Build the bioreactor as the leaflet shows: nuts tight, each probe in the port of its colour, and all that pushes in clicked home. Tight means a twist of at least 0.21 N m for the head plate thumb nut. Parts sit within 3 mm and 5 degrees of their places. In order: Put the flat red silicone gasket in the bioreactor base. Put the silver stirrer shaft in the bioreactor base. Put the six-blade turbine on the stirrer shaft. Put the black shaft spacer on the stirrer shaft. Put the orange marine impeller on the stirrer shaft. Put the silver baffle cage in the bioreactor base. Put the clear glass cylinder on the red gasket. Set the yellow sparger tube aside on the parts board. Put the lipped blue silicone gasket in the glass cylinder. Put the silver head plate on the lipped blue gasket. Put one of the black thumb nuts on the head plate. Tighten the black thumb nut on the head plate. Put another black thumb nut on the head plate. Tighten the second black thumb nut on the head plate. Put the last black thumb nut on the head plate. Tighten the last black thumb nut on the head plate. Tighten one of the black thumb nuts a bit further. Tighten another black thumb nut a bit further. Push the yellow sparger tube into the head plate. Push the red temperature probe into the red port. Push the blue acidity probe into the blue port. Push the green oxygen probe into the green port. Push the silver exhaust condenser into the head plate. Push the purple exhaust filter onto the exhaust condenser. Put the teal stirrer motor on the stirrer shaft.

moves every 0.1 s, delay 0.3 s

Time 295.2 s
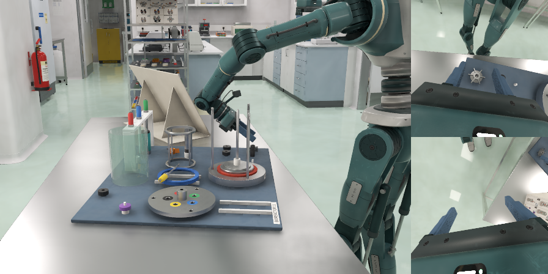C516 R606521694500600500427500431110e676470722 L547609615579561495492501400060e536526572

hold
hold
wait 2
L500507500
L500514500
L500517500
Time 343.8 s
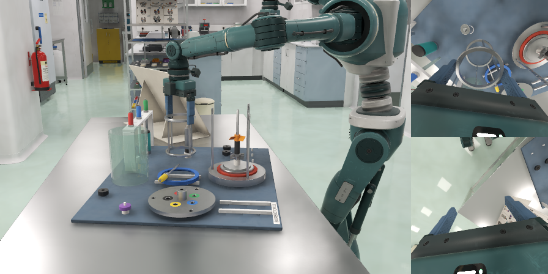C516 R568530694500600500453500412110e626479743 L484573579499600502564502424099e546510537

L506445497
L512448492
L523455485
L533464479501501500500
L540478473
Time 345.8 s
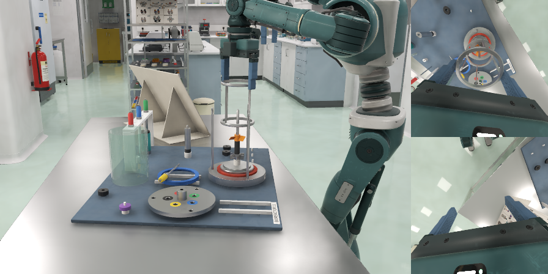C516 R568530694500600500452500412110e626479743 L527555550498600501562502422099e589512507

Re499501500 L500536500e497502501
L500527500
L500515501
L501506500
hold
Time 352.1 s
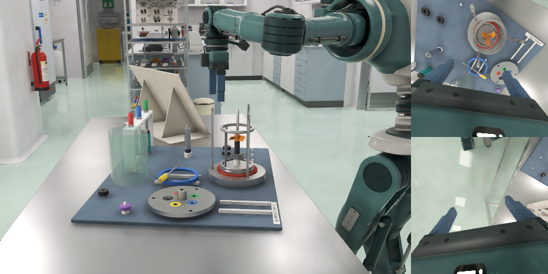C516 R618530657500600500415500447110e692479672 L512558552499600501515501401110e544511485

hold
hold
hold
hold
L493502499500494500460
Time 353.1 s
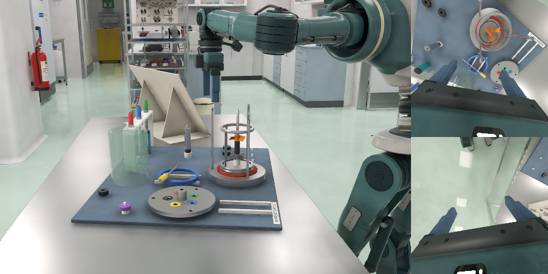C516 R619530656500600500415500448110e694479669 L505559552500600501531501405088e541511486

L454512496500465500460
L455511496500464500460
L455511496500464501467
L455513495500465501500
L459518496500469501500
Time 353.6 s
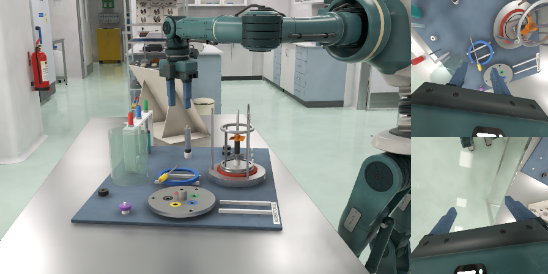C516 R619530656500600500415500448110e694479669 L481565549501600502582500442043e533510496

L466522497499474501500
L478522498500483501500
L490518499500493501500
L498511500
hold
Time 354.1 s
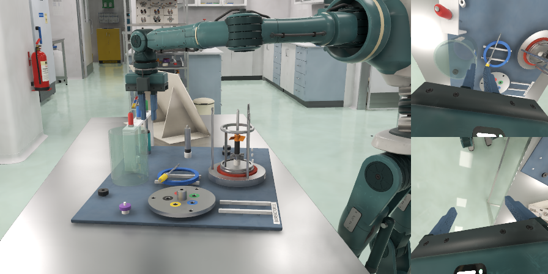C516 R619530656500600500415500448110e694479669 L461575548500600502599500490019e526512510

hold
hold
hold
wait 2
L500504497500499500500
L501508494
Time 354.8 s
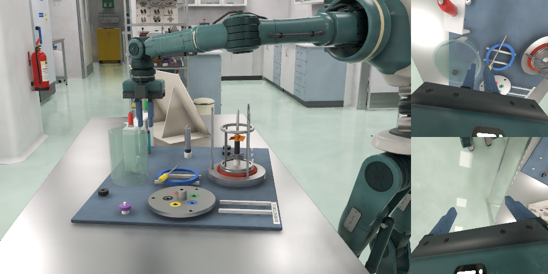C516 R619530656500600500415500448110e694479669 L461578548500600502600501491019e526512511

L501513494
L501515497
L500515499
L500511499500500501500
L500506499
L500502500
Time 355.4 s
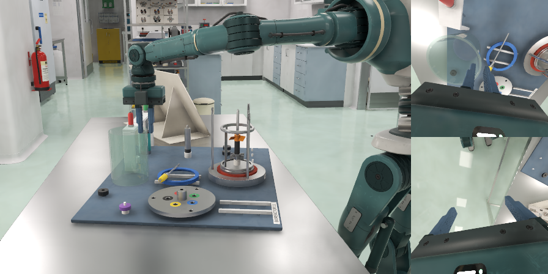C516 R619530656500600500415500448110e694479669 L461584545500600502600501492019e526513510

hold
hold
hold
hold
L500499500500500500481
hold
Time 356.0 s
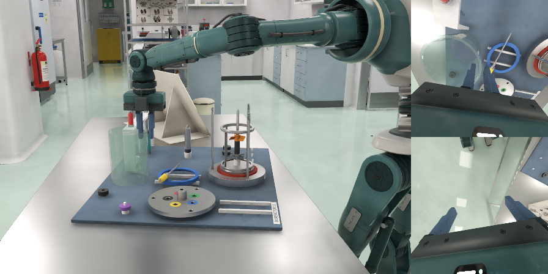C516 R619530656500600500415500448110e694479669 L461586545499600502600501492019e526514510

L500500500
hold
hold
hold
L501496500
L504489499500499500500
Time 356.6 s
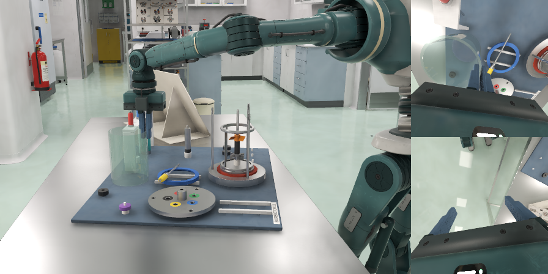C516 R619530656500600500415500448110e694479669 L461586545499600502600501492005e526514510

L512479498500496500500
L523470496500493501500
L532464495500491501500
L537462494501490501500e520495465
Re500502500 L539462494501490500500e522499468
L539462494501489500500e521500471
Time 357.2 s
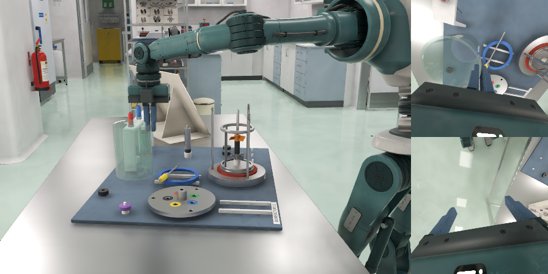C516 R619530656500600500415500448110e694479669 L468576544499600501600501499005e531510500

L539461494500489500500e520500475
L539462494500489500500e519502479
L539462494500490500500
L539462494500490501500
Re500499500 L539462495500489501500e518491484
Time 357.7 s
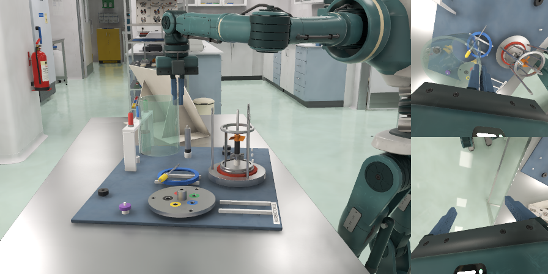C516 R619530656500600500415500448110e694479669 L489557541500600501598500519005e542510485

L540462496501489500500e518481486
L541464499500489500500e518478486
L542466505500488500500e515475491
L542472515500488500500e510473496
L540480526500488500500e503471503
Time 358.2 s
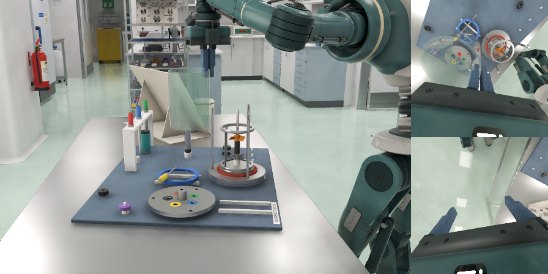C516 R619530656500600500415500448110e694479669 L511537538500600501593500538005e551505477

L536488534500488500500e495469512
L531495538500489500500e491468517
L524504535501491500500e489477517
L516513524501493500500e490490513
L508523513500496500500
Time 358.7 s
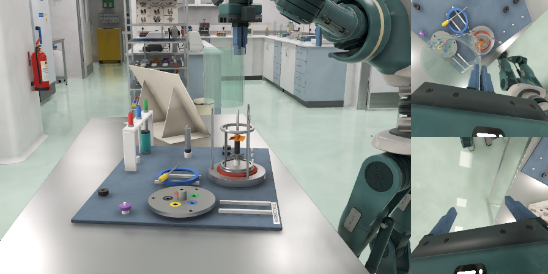C516 R619530656500600500415500448110e694479669 L531527549500600501582500558005e551489481

L503533505
L501533501
L500525500
L500514500
hold
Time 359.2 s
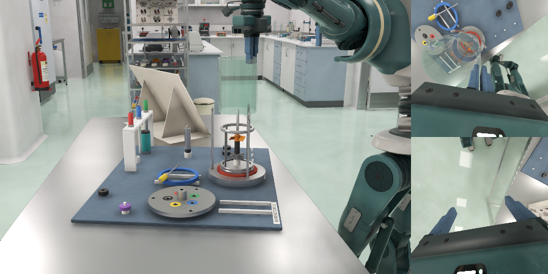C516 R619530656500600500415500448110e694479669 L537539558500600501577499564005e549487483

hold
hold
hold
hold
hold
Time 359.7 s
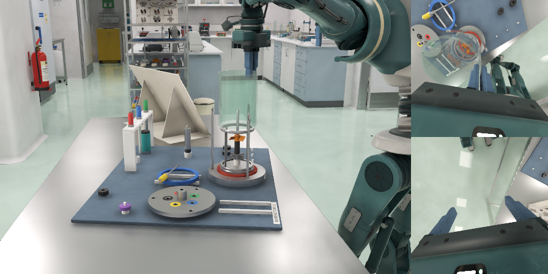C516 R619530656500600500415500448110e694479669 L537545558500600501577499564005e549487484

L500499499499500501500
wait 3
L501499500
L502500501499500502500
L502502501
L501503500
L500503499
L500503499
L500503500
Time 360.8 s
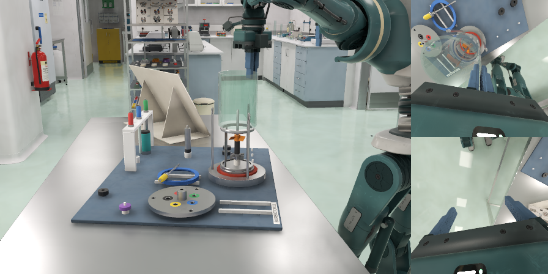C516 R619530656500600500415500448110e694479669 L538546559499600501577500564005e548487484

L500503500
hold
L500500499
hold
L500498500
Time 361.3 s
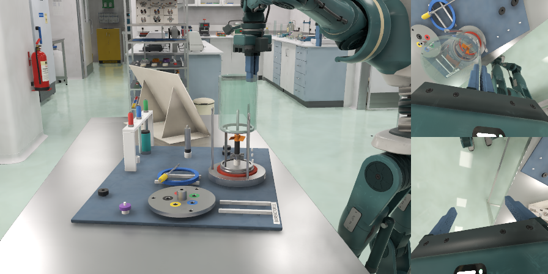C516 R619530656500600500415500448110e694479669 L538548559499600501577500564005e548487484

hold
L500502500
L500509500
L500518500
L500528499
L501534499
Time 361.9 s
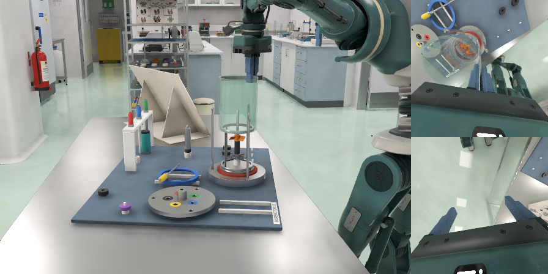C516 R619530656500600500415500448110e694479669 L538550559499600501577500564005e548487484

L501535499
L500534500
L500533500
L500526500
L500516499
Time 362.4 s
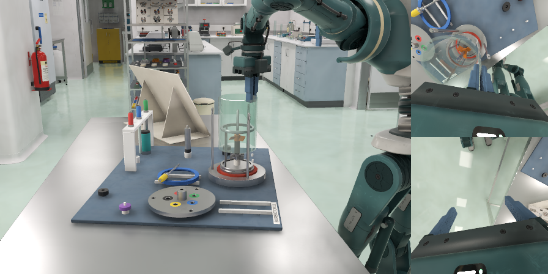C516 R619530656500600500415500448110e694479669 L538568559499600501577500564005e544488488

L500509499
L500506499
L501503500
L500500500
hold
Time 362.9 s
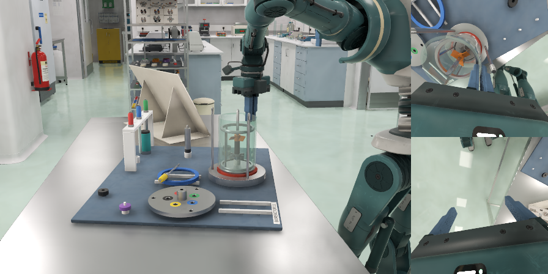C516 R619530656500600500415500448110e694479669 L538577559499600501576500564005e541491490

hold
L500500500500500500515
L500500500500500500510
hold
L500500500500500501500
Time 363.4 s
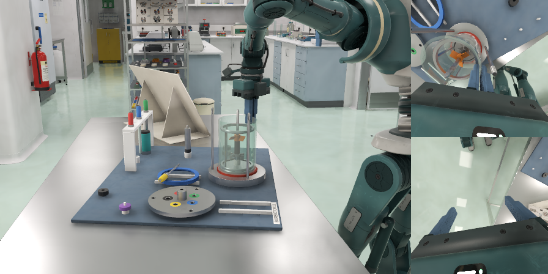C516 R619530656500600500415500448110e694479669 L538578559500600501576500564005e540491491

L500496500
L501488499
L500479500e508495492
L500472500e510495491
L500467500500501500500
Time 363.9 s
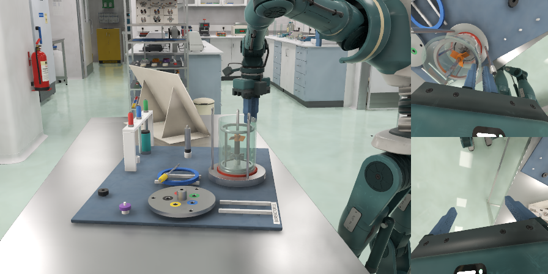C516 R619530656500600500415500448110e694479669 L538576559499600501576500565015e541490490

L500465499500503500500
L495469498500506499500
L487479494500508499500
L475491489500511500500
L463500483499514500500
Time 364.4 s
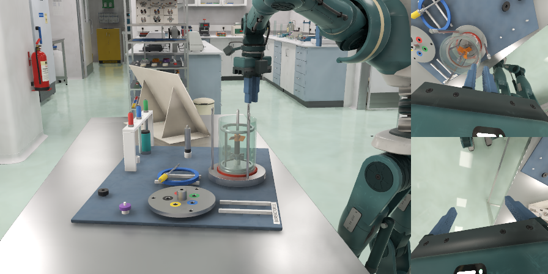C516 R619530656500600500415500448110e694479669 L536558558499600501580500559015e547487485

L456507480499515500500
L454512478500514500500
L454513478500514500500e496507500
L453514478500514500500e492511502
L453515478500514500500
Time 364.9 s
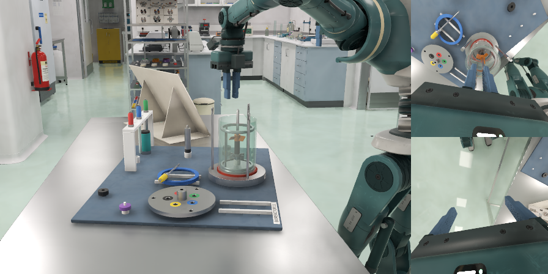C516 R619530656500600500415500448110e694479669 L518559549499600501592500540015e549486484

L453515478500514501500
L454516479499515501500
L455519480499515501500
L459526481500516501500
L464534483500517501500
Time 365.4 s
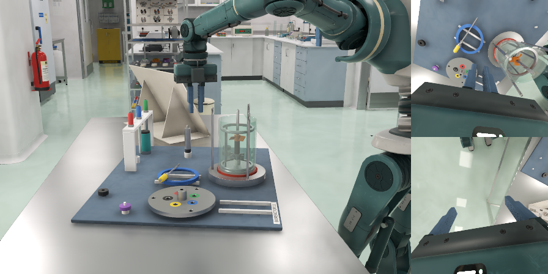C516 R619530656500600500415500448110e694479669 L492567538499600501599501515015e544492486

L473541488500517500500
L483548493500516500500
L491550497499513501500
L497549499499510501500
L500540501500507501500
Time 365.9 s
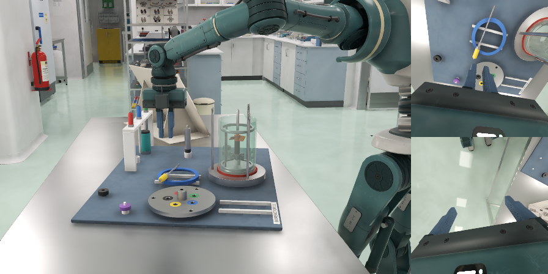C516 R619530656500600500415500448110e694479669 L475586530499600502599501486015e535502494

L501528501
L501516500
L500507500
hold
hold
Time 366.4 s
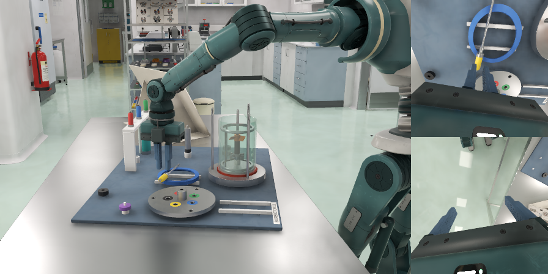C516 R619530656500600500415500448110e694479669 L475605530498600501597502476015e531509499

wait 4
L499506500500500499515
L498513500500501499500
L498517500
L499515500
L500509500
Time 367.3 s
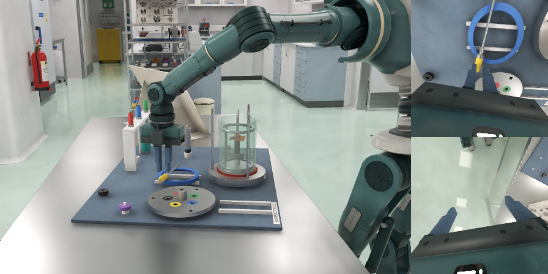C516 R619530656500600500415500448110e694479669 L474606530499600501597501475020e530512501

hold
hold
hold
L500500500500500500470
hold
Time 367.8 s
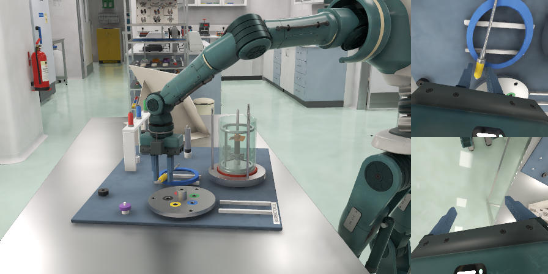C516 R619530656500600500415500448110e694479669 L474612530499600501597501475030e530514502

hold
hold
hold
hold
L499497500500499500500
L497492499500496500500
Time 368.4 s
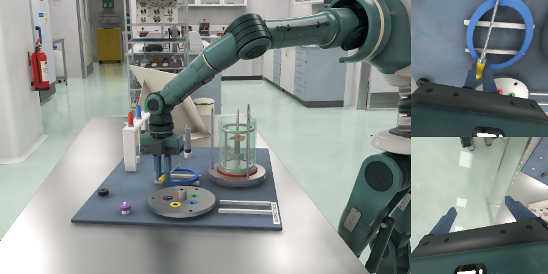C516 R619530656500600500415500448110e694479669 L474612530499600501597501475015e530514502

L494490496500491500500
L489492494501485500500
L485495492501479500500
L484497491500476500500
L485499491500476501500
L488500493500479501500
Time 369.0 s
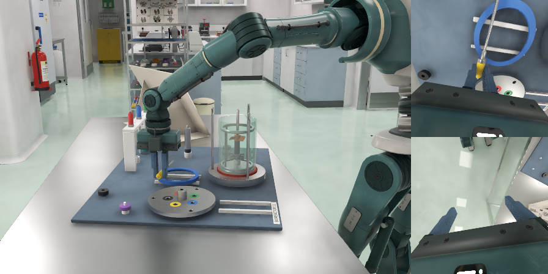C516 R619530656500600500415500448110e694479669 L470608527499600502600501496015e529514503

L490501494500482500500
L492503496500484500500
L494505497500485500500
L496506497500485501500
L497510498500485501500
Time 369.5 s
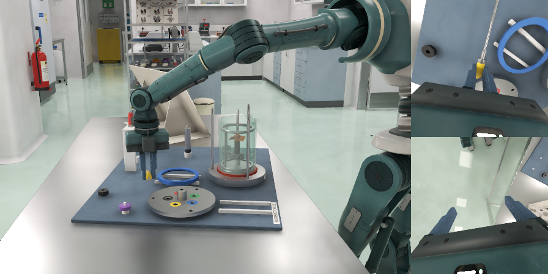C516 R619530656500600500415500448110e694479669 L464608524499600502595500531015e528518506

L499515499500486500500
L500516500500489500500
L500513500
L500508500
L500503500500500500500
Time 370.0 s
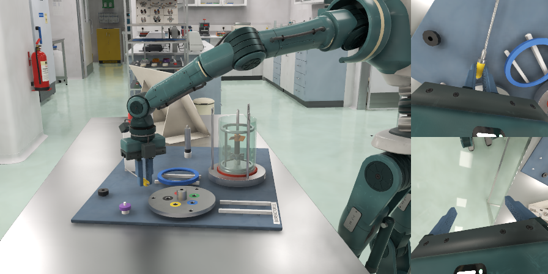C516 R619530656500600500415500448110e694479669 L462614523498600502583500555015e527523510

hold
hold
L500500500500500500520
hold
hold
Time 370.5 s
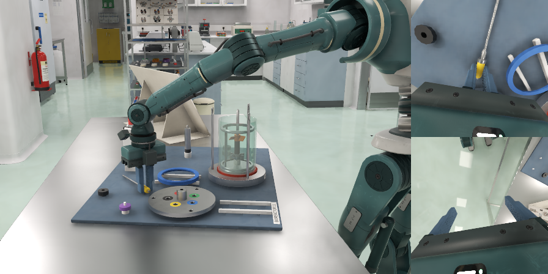C516 R619530656500600500415500448110e694479669 L462617522498600502582501558015e527525511

hold
hold
hold
L500496500
L500490500
